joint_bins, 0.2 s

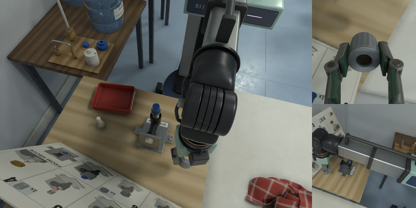R joints 0 93 115 115 0 -93 -22, 738 3 114, 0 0 -100, -39 92 0, 41. Torso joints 639. Camera 922 -32 617, -52 -13 -84, -28 96 2

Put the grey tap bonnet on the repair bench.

128 118 129 129 128 137 169 102 128
